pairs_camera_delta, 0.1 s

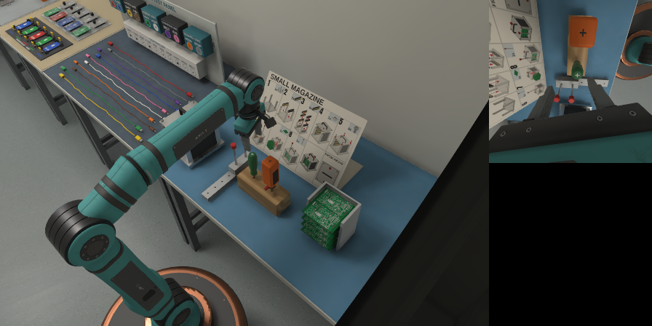R 27 -75 1231, 11 60 79, -49 73 -48, 62. Base. Camera 1142, -8 -65 -76

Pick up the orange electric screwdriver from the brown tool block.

position x=+40 y=+30 z=-49 rotation rx=-1.7 ry=+7.3 rz=+10.5 | base forward=+0 left=+0 turn_left=+0.0
